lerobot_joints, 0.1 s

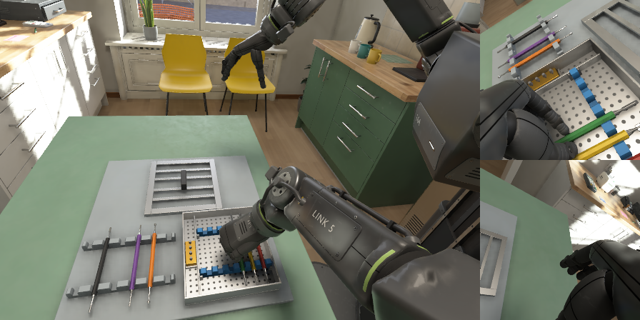R joints 132 14 -125 100 89 -56 84, 545 -11 261, 0 0 -100, 100 0 0, 81, tips 13 -10 103, 18 89 104, 3 90 105, -11 90 102, -24 88 86. L joints 94 70 -122 127 41 -62 113, 442 276 30, -2 -26 -97, -82 -55 16, 4, tips 13 -27 105, 13 -50 106, 6 -38 55, -9 -35 49, -18 -35 44. Torso joints 764. Base. Camera 383 572 481, 19 -77 -61, -94 -31 9
{"right_j1.pos": 132.3, "right_j2.pos": 14.4, "right_j3.pos": -124.5, "right_j4.pos": 100.1, "right_j5.pos": 89.4, "right_j6.pos": -56.5, "right_j7.pos": 84.2, "right_grip.pos": 100, "right_thumb_x.pos": 12.5, "right_thumb_y.pos": -10.4, "right_thumb_z.pos": 103.3, "right_index_x.pos": 17.7, "right_index_y.pos": 89.0, "right_index_z.pos": 104.3, "right_middle_x.pos": 3.3, "right_middle_y.pos": 89.6, "right_middle_z.pos": 105.3, "right_ring_x.pos": -10.5, "right_ring_y.pos": 89.9, "right_ring_z.pos": 102.2, "right_little_x.pos": -23.7, "right_little_y.pos": 87.8, "right_little_z.pos": 85.8, "left_j1.pos": 94.2, "left_j2.pos": 70.1, "left_j3.pos": -122.1, "left_j4.pos": 126.8, "left_j5.pos": 40.6, "left_j6.pos": -62.5, "left_j7.pos": 112.8, "left_grip.pos": 5, "left_thumb_x.pos": 12.5, "left_thumb_y.pos": -27.2, "left_thumb_z.pos": 104.5, "left_index_x.pos": 13.3, "left_index_y.pos": -50.4, "left_index_z.pos": 105.7, "left_middle_x.pos": 5.6, "left_middle_y.pos": -37.6, "left_middle_z.pos": 54.9, "left_ring_x.pos": -8.6, "left_ring_y.pos": -34.9, "left_ring_z.pos": 49.5, "left_little_x.pos": -18.1, "left_little_y.pos": -34.8, "left_little_z.pos": 44.4, "t1.pos": 763.6, "forward.pos": 0.0, "left.pos": 0.0, "turn_left.pos": 0.0}

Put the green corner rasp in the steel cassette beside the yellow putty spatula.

{"right_j1.pos": 132.3, "right_j2.pos": 14.5, "right_j3.pos": -124.5, "right_j4.pos": 100.2, "right_j5.pos": 89.4, "right_j6.pos": -56.5, "right_j7.pos": 84.3, "right_grip.pos": 100, "right_thumb_x.pos": 12.5, "right_thumb_y.pos": -10.3, "right_thumb_z.pos": 103.3, "right_index_x.pos": 17.8, "right_index_y.pos": 89.0, "right_index_z.pos": 104.3, "right_middle_x.pos": 3.3, "right_middle_y.pos": 89.6, "right_middle_z.pos": 105.3, "right_ring_x.pos": -10.6, "right_ring_y.pos": 89.9, "right_ring_z.pos": 102.2, "right_little_x.pos": -23.7, "right_little_y.pos": 87.8, "right_little_z.pos": 85.8, "left_j1.pos": 94.2, "left_j2.pos": 70.1, "left_j3.pos": -122.1, "left_j4.pos": 126.8, "left_j5.pos": 40.6, "left_j6.pos": -62.5, "left_j7.pos": 112.9, "left_grip.pos": 10, "left_thumb_x.pos": 12.4, "left_thumb_y.pos": -24.7, "left_thumb_z.pos": 104.8, "left_index_x.pos": 12.6, "left_index_y.pos": -53.9, "left_index_z.pos": 105.2, "left_middle_x.pos": 5.6, "left_middle_y.pos": -37.0, "left_middle_z.pos": 59.5, "left_ring_x.pos": -8.6, "left_ring_y.pos": -34.8, "left_ring_z.pos": 52.6, "left_little_x.pos": -18.0, "left_little_y.pos": -32.8, "left_little_z.pos": 48.1, "t1.pos": 763.6, "forward.pos": 0.0, "left.pos": -0.1, "turn_left.pos": 0.0}
